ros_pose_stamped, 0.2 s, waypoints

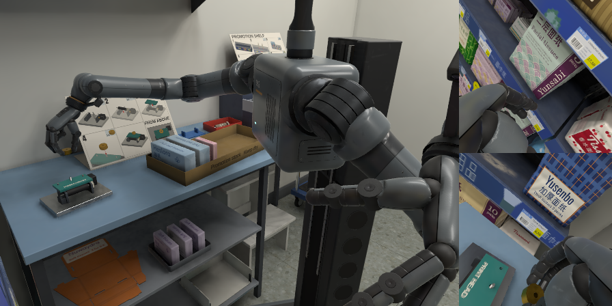R 703 -289 152, 0 -1 -100, 85 52 -1, 22, tips 17 26 123, 25 65 124, 6 65 124, -14 43 56. L 226 536 349, 87 -28 -40, -11 -91 41, 96, tips 17 13 122, 29 -106 123, 6 -107 125, -18 -107 121. Camera 367 745 542, -18 -90 -39, -98 19 0
right_pose: {position: {x: 0.7030, y: -0.2893, z: 0.1517}, orientation: {x: 0.488, y: 0.873, z: -0.004, w: 0.002}}
right_gripper: {position: 0.0219}
right_thumb: {thumb_x: 0.0171, thumb_y: 0.0264, thumb_z: 0.1232}
right_index: {index_x: 0.0251, index_y: 0.0646, index_z: 0.1241}
right_middle: {middle_x: 0.0056, middle_y: 0.0652, middle_z: 0.1244}
right_ring: {ring_x: -0.0136, ring_y: 0.0431, ring_z: 0.0564}
left_pose: {position: {x: 0.2262, y: 0.5358, z: 0.3486}, orientation: {x: 0.833, y: 0.063, z: 0.508, w: 0.208}}
left_gripper: {position: 0.0960}
left_thumb: {thumb_x: 0.0168, thumb_y: 0.0126, thumb_z: 0.1220}
left_index: {index_x: 0.0291, index_y: -0.1060, index_z: 0.1235}
left_middle: {middle_x: 0.0056, middle_y: -0.1069, middle_z: 0.1246}
left_ring: {ring_x: -0.0180, ring_y: -0.1070, ring_z: 0.1210}

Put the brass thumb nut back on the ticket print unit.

right_pose: {position: {x: 0.6986, y: -0.2651, z: 0.1403}, orientation: {x: 0.384, y: 0.923, z: -0.004, w: -0.001}}
right_gripper: {position: 0.0078}
right_thumb: {thumb_x: 0.0181, thumb_y: 0.0406, thumb_z: 0.1193}
right_index: {index_x: 0.0241, index_y: 0.0576, index_z: 0.1221}
right_middle: {middle_x: 0.0056, middle_y: 0.0578, middle_z: 0.1216}
right_ring: {ring_x: -0.0135, ring_y: 0.0428, ring_z: 0.0562}
left_pose: {position: {x: 0.2260, y: 0.5362, z: 0.3490}, orientation: {x: 0.833, y: 0.063, z: 0.508, w: 0.208}}
